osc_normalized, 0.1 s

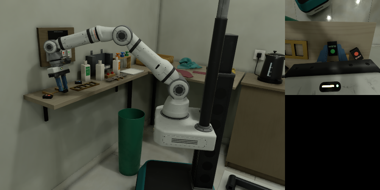R 682 56 840, -22 5 -97, 32 95 -3, 27. Base. Camera 179 1183 1231, 6 -94 -33, -100 -8 6

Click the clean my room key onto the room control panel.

[0.004, -0.083, 0.046, -0.098, -0.123, -0.043, 0.71, 0.000, 0.000, 0.000]
